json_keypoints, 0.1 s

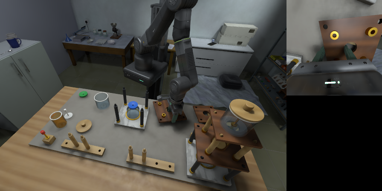R 331 390 49, 0 0 -100, -73 -68 0, 63. Base. Camera 837 521 655, -62 -41 -67, -57 82 2
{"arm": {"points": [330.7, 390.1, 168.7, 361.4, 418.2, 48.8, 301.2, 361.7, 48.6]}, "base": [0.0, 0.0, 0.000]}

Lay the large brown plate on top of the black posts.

{"arm": {"points": [330.7, 389.8, 186.9, 357.1, 415.2, 67.0, 305.4, 364.0, 66.9]}, "base": [-0.1, 0.1, 0.000]}
